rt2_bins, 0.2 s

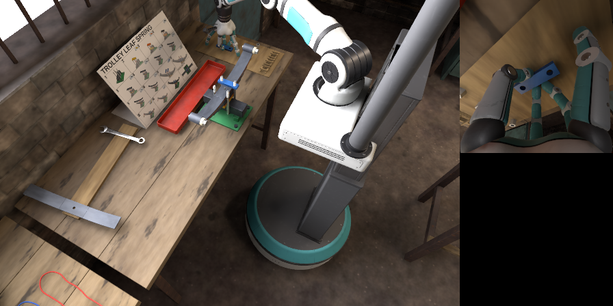R 667 -355 872, 0 0 -100, 0 -100 0, 24, tips 0 -22 148, 89 -29 145, 10 16 146, -11 15 147, -90 -29 145. Base. Camera 30 793 1923, 25 -47 -85, -88 -47 0

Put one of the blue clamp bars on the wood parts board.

0 128 128 128 128 128 126 216 128 127 128 128 128 128 128 129 128 127 130 128 128 128 128 128 128 128
